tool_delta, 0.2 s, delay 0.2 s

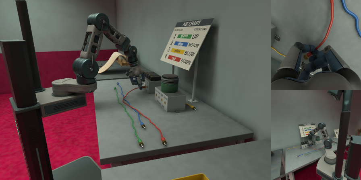R 28 372 1231, 24 97 4, -17 0 99, 0, tips 0 -16 156, -15 0 128, 0 -1 148, 23 0 97. Base. Camera 420, 0 31 95, 100 1 0

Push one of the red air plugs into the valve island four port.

R488501502500500500500t500524484i497500497m500493498r501500502 B500500500
